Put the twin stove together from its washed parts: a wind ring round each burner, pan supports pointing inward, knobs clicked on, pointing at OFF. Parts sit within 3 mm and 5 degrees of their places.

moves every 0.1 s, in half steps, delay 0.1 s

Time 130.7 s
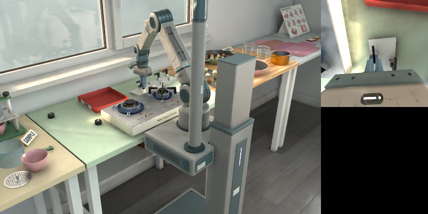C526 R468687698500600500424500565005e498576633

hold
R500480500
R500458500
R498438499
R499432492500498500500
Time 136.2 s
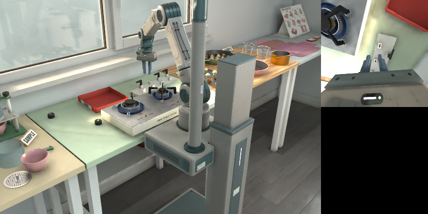C526 R476665700499600499409500540022e506567626

R534514604501518498500
R534516604500518500500
R534520604500518500500
R534524601503518500500
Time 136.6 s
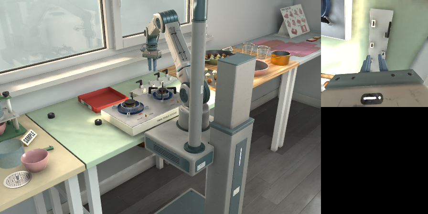C526 R483668722500600499415500553022e505578640

R532530600503518500500
R530532593502518501500
R524528574500514500500
R517520551501508498500
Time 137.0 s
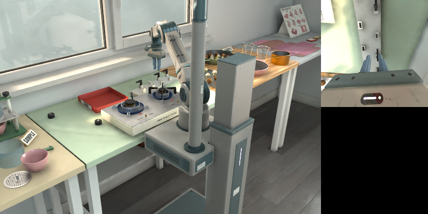C526 R491675743500600499423500564022e507599659

R506508525503504500500
hold
hold
hold
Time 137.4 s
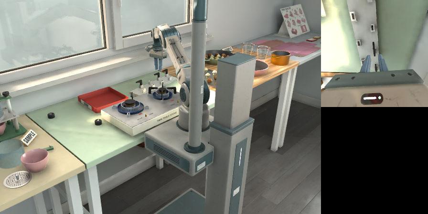C526 R491676746500600500424500565022e507603661

R500500500
R500500500
R500506500
R500520500
R500530500
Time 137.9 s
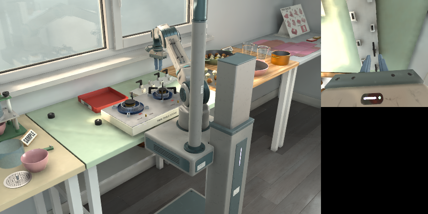C526 R491678746500600501424500565022e507603661

R500532500
R498530499
R500530497
R500524500
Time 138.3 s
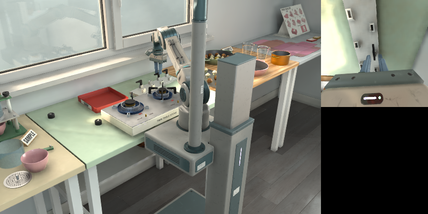C526 R491684746500600500424500565022e507605662

R500516500
R500508500
hold
hold
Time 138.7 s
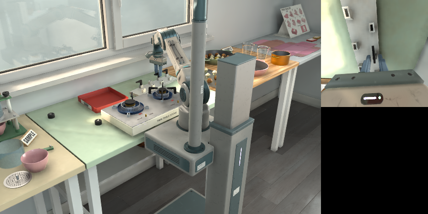C526 R491687746500600500424500565022e507606662

R500500500500500500478
hold
hold
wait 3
R500478500
